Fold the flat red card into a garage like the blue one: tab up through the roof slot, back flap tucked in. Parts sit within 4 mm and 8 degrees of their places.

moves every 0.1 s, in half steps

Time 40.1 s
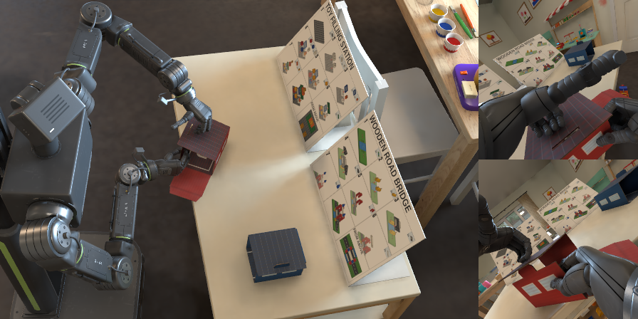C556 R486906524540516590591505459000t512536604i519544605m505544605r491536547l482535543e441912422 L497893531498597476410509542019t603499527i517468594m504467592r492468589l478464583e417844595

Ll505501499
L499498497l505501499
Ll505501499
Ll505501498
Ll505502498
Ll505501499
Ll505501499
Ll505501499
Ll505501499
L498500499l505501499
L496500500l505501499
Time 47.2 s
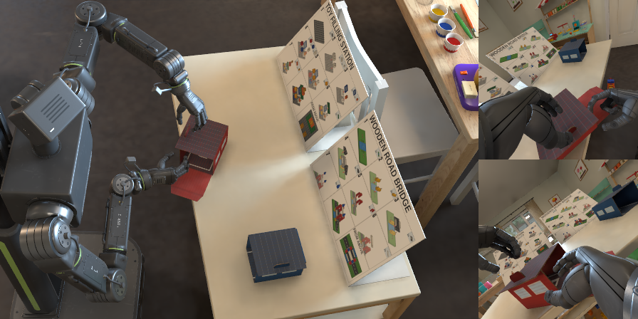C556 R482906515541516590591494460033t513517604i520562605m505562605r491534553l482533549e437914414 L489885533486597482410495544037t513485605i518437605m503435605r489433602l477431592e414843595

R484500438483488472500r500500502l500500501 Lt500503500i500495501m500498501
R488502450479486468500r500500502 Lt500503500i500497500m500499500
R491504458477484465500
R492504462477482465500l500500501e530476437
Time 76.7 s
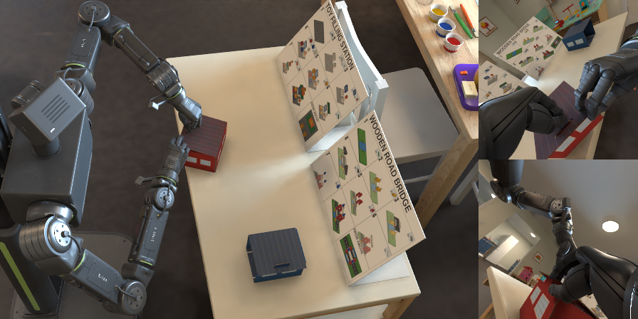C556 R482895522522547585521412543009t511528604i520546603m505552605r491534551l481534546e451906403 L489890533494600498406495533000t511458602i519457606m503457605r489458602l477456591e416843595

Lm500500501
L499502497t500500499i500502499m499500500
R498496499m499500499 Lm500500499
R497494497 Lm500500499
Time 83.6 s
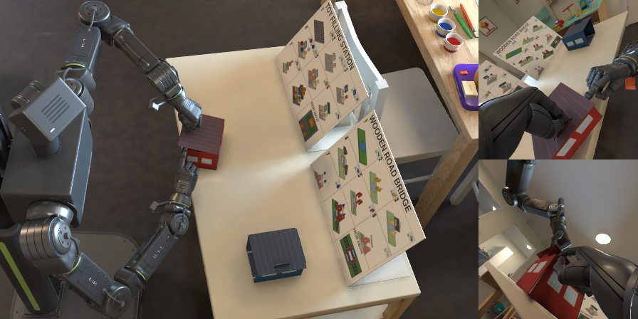C556 R490910514523533592508405532000t527565579i524594601m505534554r492532549l482532546e440912404 L489891533494600498406495533000t510461601i519458605m503457605r489458602l477456591e416843595

Ri500498501
hold
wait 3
R498498499
R499496502
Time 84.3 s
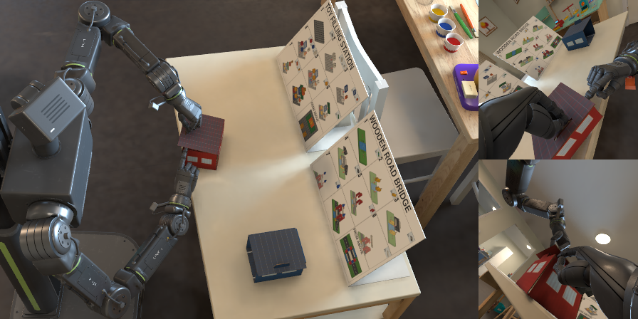C556 R490910513523533592508405532000t527565579i524593602m505534554r492532549l482532546e440912404 L489891533494600498406495533000t510461601i519458605m503457605r489458602l477456591e416843595

R500496506
R501496509
R500498511
R499500508
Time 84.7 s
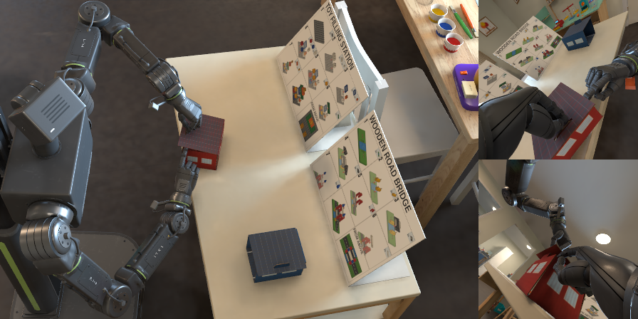C556 R490909515523533592508405532000t527565579i524593602m505534554r492532549l482532546e441912405 L489891533494600498406495533000t510461601i519458605m503457605r489458602l477456591e416843595

R498502506
hold
R498504499
Ri500499500
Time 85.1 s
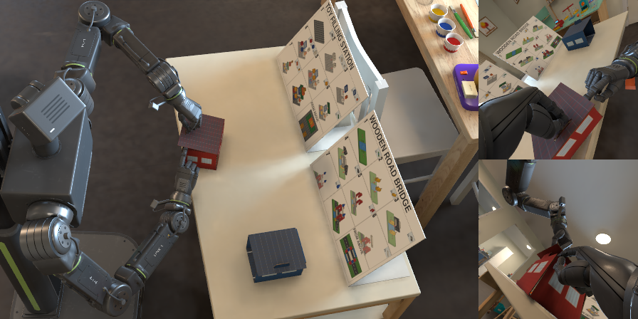C556 R490910515523532592508405531000t527565579i524594601m505534554r492532549l482532546e440912406 L489891533494600498406495533000t510461601i519458605m503457605r489458602l477456591e416843595

R499504497
R500502496
R499502493i499496501
R497500490
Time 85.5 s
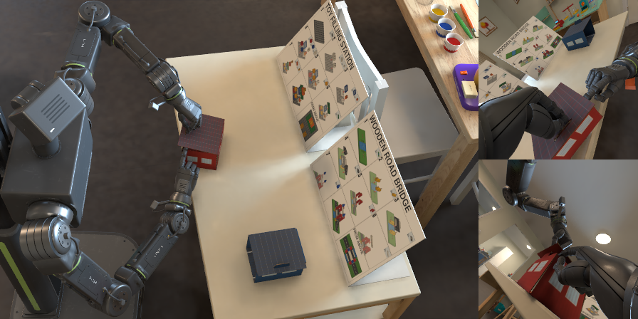C556 R490910515523532592508405532000t527565579i524595600m505534554r492532549l482532546e440912406 L489891534494600498406495533000t510461601i519458605m503457605r489458602l477456591e416843595

R497500490
R497500490i500496502
hold
Ri500495502
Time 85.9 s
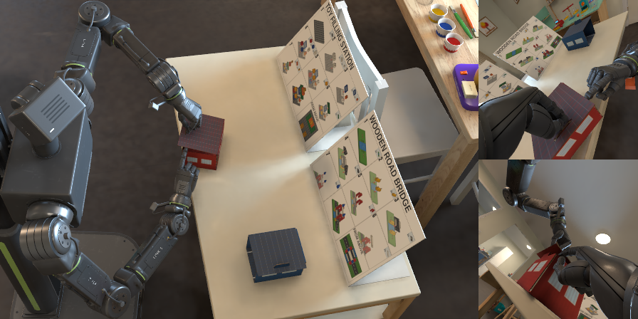C556 R490910513523533592508405532000t527565579i524596600m505534554r492532549l482532546e440912404 L489891533494600498406495533000t510461601i519458605m503457605r489458602l477456591e416843595

Ri500493503
hold
Ri499492503
hold
Ri499492503
Ri499491503
R498500499
R498496499
R497494501i499490503
R499494502
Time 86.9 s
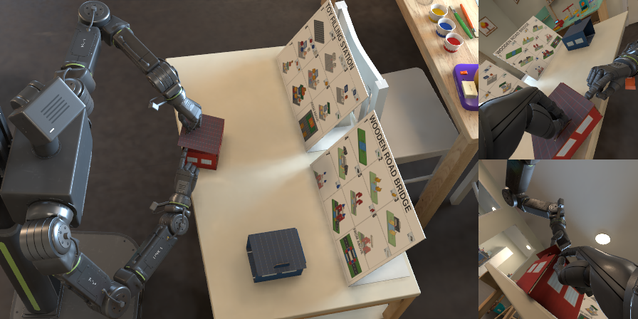C556 R490910513523532592508405531000t527565579i524593602m505534554r492532549l482532546e440912404 L489891533494600498406495533000t510461601i519458605m503457605r489458602l477456591e416843595

R499494497
R499496493i500492502
R496498488i500493502
R496500483 Li499501500
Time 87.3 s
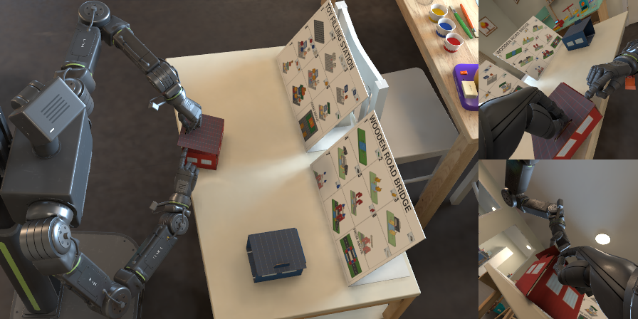C556 R490909513523532592508405531000t527565579i524590603m505534554r492532549l482532546e440912403 L489891533494600498406495533000t510461601i519458605m503457605r489458602l477456591e416843595

R496502483
R497502486i500495502 Li499502499
R497502490
Ri500496501
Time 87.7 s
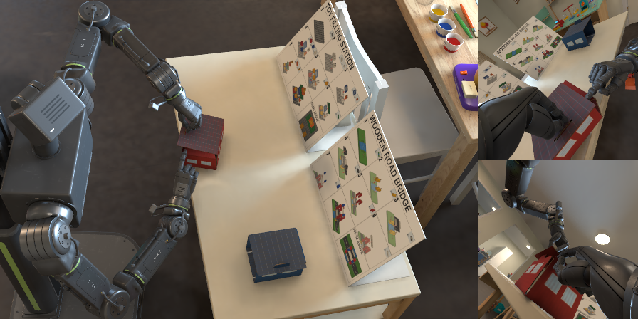C556 R489909511523532592508405531000t527565579i524590603m505534554r492532549l482532546e440912401 L489891533494600498406495533000t510461601i518460605m503457605r489458602l477456591e416843595

hold
Ri500497501 Lt499499500
Li501499501
hold
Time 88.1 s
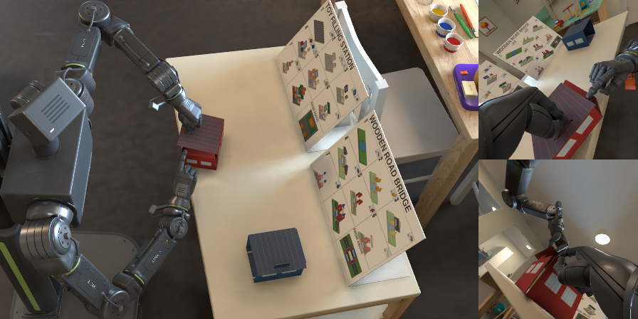C556 R489909510523532592508405531000t527565579i524591603m505534554r492532549l482532546e439912401 L489891533494600498406495533000t510461601i519459605m502457605r489458602l477456591e416843595

Ri499497501 Lt499500499
Lm500501500
Ri500498501
Ri500498500 L499498497501500507500t499500500
L501500498503500514500
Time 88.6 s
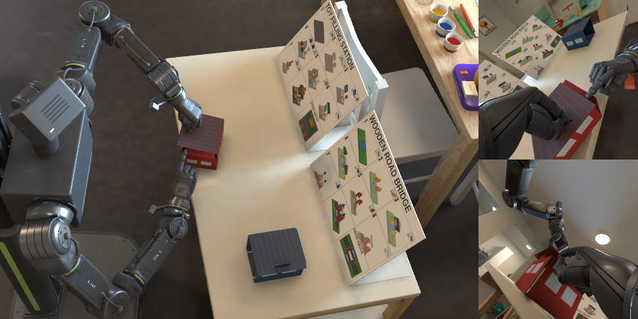C556 R489909510523533592508405532000t527565579i524591602m505534554r492532549l482532546e439912401 L489891533492600499406493533000t510461601i519459605m502457606r489458602l477456591e416843595

Ri500498500 L505500498504500523500i499501500
L507502499504500532500
L508502497505500536500
L506504496507500537500
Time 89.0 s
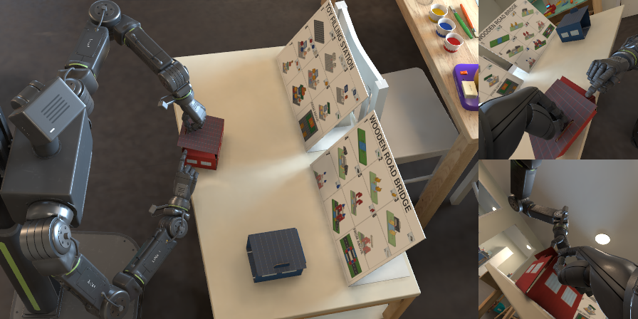C556 R489909510523533592508405532000t527565579i524591602m505534554r492532549l482532546e439912401 L490891533475597501409476533000t510461601i519459605m502457606r489458602l477456591e425841594

L506504496505500535500
L503506497505500530500
Ri500498501 L503504497504500521500
L501504498504500512500
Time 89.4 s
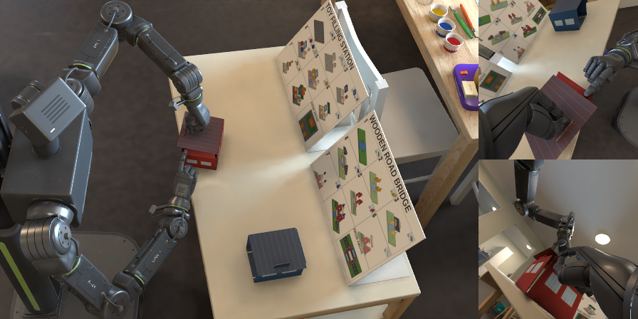C556 R489909510523533592508405532000t527565579i524591602m505534554r492532549l482532546e439912401 L490892533459591503414460532000t510461601i519459605m502457606r489458602l477456591e433839591

hold
Ri500499501 L498500499499500502500
L498500499
L498500499500500500500t499499500
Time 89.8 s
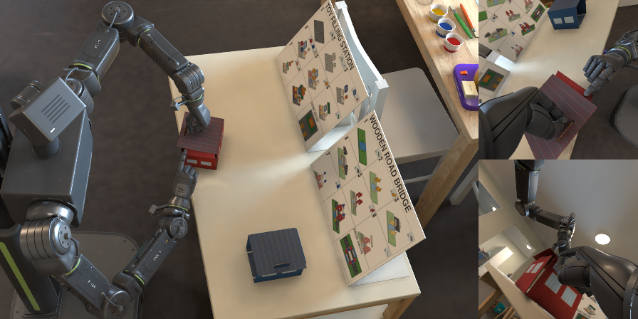C556 R489909510523533592508405532000t527565579i524592603m505534554r492532549l482532546e439912401 L490892533458590503415459532000t510461601i519459605m502457606r489458602l477456591e434839591

Ri500499500
Ri500500499
Ri500500499 Lm501501499
Ri500500501
Ri500499501
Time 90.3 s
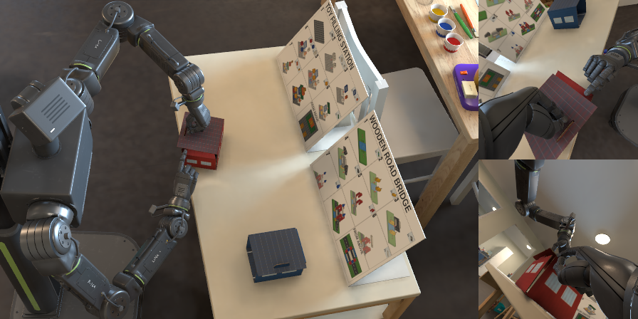C556 R489909510523533592508405532000t527565579i524592602m505534554r492532549l482532546e439912401 L490893533458590504415459532000t510461601i519459605m503457606r489458602l477456591e435839591

Ri500499500 L499500497
Ri500501499 L499504497
Ri500501500 L499508497m500501500
L498510499
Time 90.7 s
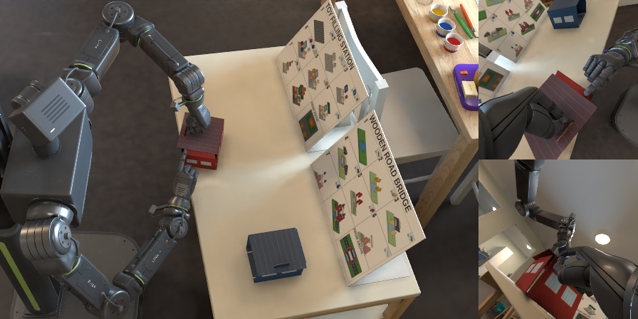C556 R489909510523533592508405532000t527565579i524593602m505534554r492532549l482532546e439912401 L490893533458590504415459532000t510461601i519459605m503457606r489458602l477456591e435839591

Ri500499500 L498510499t499500499
L496508499
L496508499
hold
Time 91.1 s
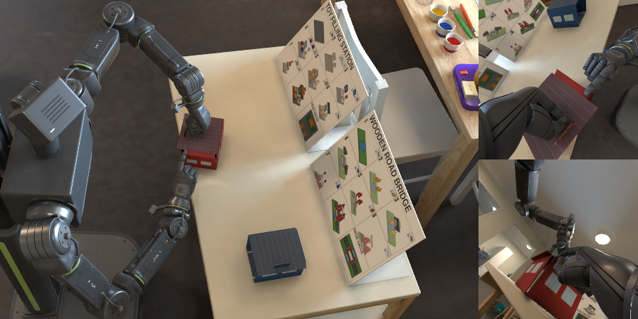C556 R489909510523533592508405532000t527565579i524592602m505534554r492532549l482532546e439912401 L490894533458591504415459532000t510462601i519459605m503458605r489458602l477456591e435839591

R499500502 Lm500499500
hold
R500498504
R499496504 Lt500499499m499498501
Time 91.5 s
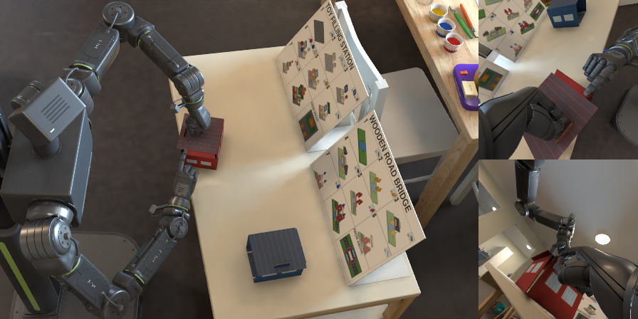C556 R489909511523533592508405532000t527565579i524592602m505534554r492532549l482532546e440912402 L490895533458591504415459532000t510462601i519459605m503458605r489458602l477456591e435839591

R499492502
R498488499
R499486497
R499486497 Lt500499500
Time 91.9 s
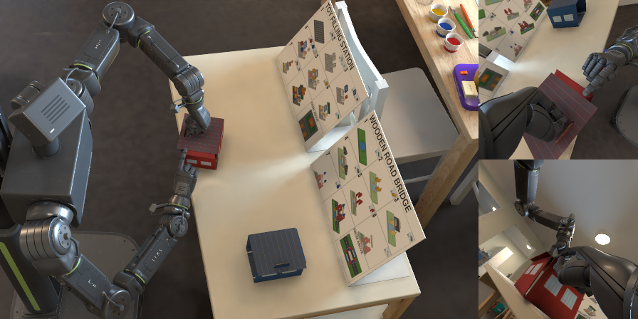C556 R489908511523533592508405532000t527565579i524592602m505534554r492532549l482532546e440912401 L490895533458591504415459532000t510463600i518459605m503458604r489458602l477456591e435839591

hold
hold
R498498499
hold
Lt500500499i500501500
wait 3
R497500490 Lm499497502
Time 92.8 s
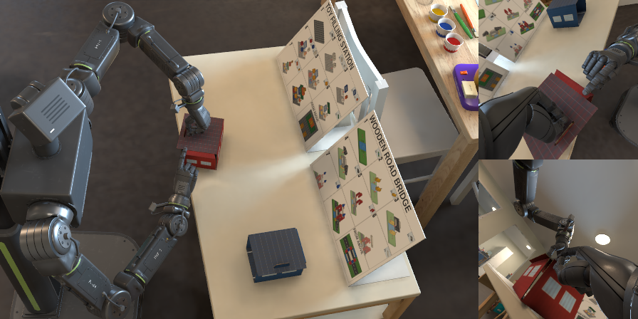C556 R489907511523533592508405532000t527565579i524592602m505534554r492532549l482532546e441911401 L490895533458591504415459532000t510463600i519460605m503459604r489458602l477456591e435839591

R497502481497500501500 Li499500500
R497512471496500500500
R498520469496500500500
R499528480496500500500 Lm500497502
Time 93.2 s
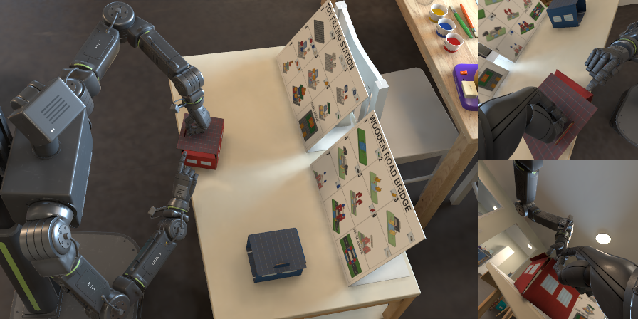C556 R489909507523534591508406533000t527565579i524592602m505534554r492532549l482532546e440911397 L490895533458591504415459532000t510463600i518460605m502459604r489458602l477456591e435839591

R500528496
R501520509497500501500
R501510513
R502502512
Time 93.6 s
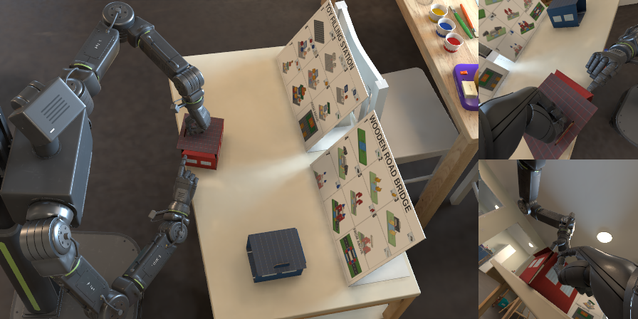C556 R489913508522536591509407535000t527565579i524592602m505534554r492532549l482532546e439911398 L490895533458591504415459532000t510463600i518460605m503459604r489458602l477456591e435839591

R500500511
R501500509
R501500509
R500500506
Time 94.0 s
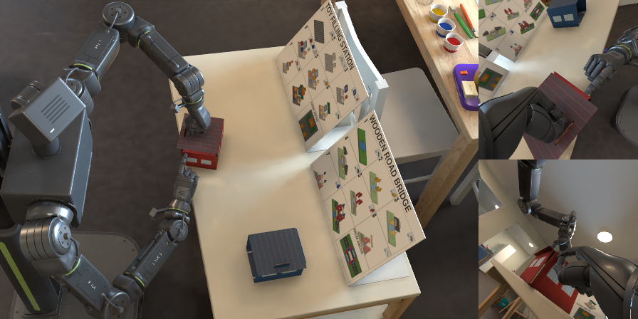C556 R490913509522536591509407535000t527565579i524592602m505534554r492532549l482532546e440911400 L490895533458591504415459532000t510463600i518460605m503459604r489458602l477456591e435839591

R500498506
Ri500499501
hold
hold
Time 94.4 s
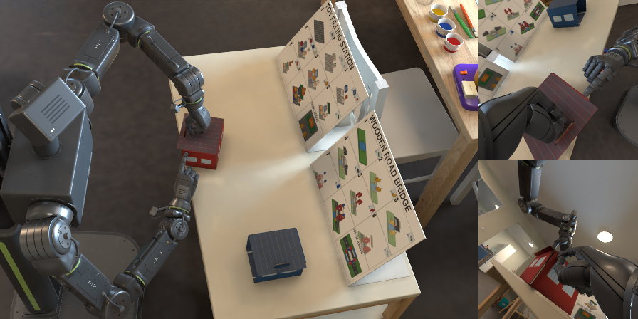C556 R490913510522536591509407535000t527565579i524592602m505534554r492532549l482532546e440911401 L490895533458591504415459532000t510463600i518460605m503459604r489458602l477456591e435839591

hold
Ri499500500
Ri500501500
R499500502
Ri500501499 Lm499497502
Ri500499500
Ri500500499
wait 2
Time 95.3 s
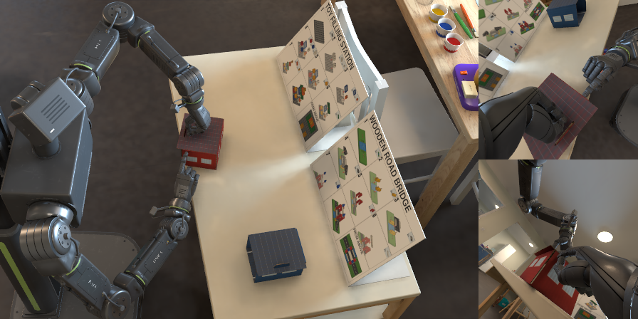C556 R490913511522536591509407535000t527565579i524592601m505534554r492532549l482532546e440912401 L490895533458591504415459532000t510464600i518460605m502459605r489458602l477456591e435839591

R497498492
R496496483
R491492468e487500473 L498500499
R488486454i500500501 L498496499
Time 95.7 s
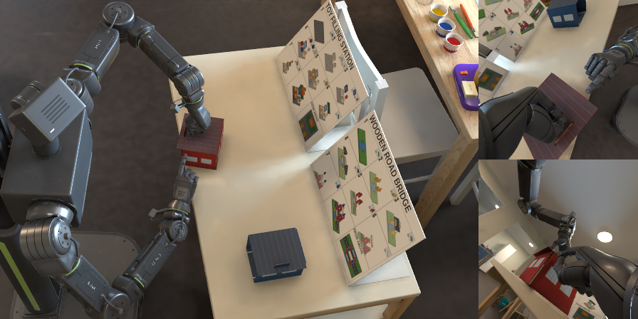C556 R489912508522536590509407535000t527565579i524593601m505534554r492532549l482532546e440911399 L490895533458591504415459532000t510464600i518459605m502459605r489458602l477456591e435839591

R485480446 L496490499
R484478448 L496482499
R488484465 L496470499
R492490482 L498458499
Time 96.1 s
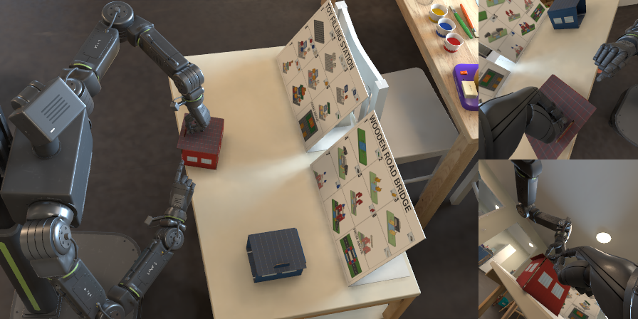C556 R487909500523536590509407535000t527565579i524593602m505534554r492532549l482532546e437910391 L490892533458590504415459532000t509463600i518460605m502456606r489458602l477456591e434839591

L498456499m501501499e498482499
L498460499
L499472497
Lt501499500m500501499
